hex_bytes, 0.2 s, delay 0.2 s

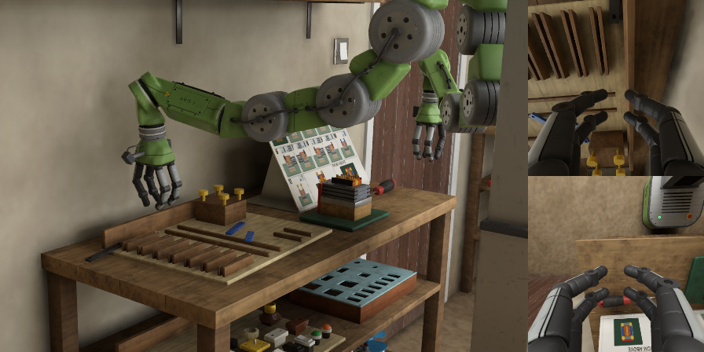R 475 402 2070, 0 100 0, -60 0 -80, 22, tips 18 -19 147, 18 19 147, -18 19 147, -18 -19 146. L -235 442 1659, 6 99 9, -78 -2 63, 23, tips 19 19 147, 18 -20 147, -18 -20 147, -18 20 147. Base. Camera 536, 0 22 97, 100 -2 0

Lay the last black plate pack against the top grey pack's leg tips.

800800800800800800D22800800800800800800800800800800800800800800800800800800D00800800800800800800800800800800800800815AA7800
